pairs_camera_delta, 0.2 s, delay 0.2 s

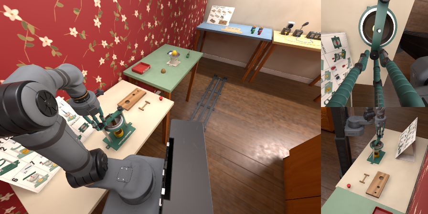R -321 94 641, 0 67 75, 94 -25 22, 32. Base. Camera 756, 0 -67 -74

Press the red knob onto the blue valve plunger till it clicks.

position x=+0 y=+0 z=+0 rotation rx=+0.0 ry=+0.3 rz=+0.2 grip=+10 | base forward=+0 left=+0 turn_left=+0.0
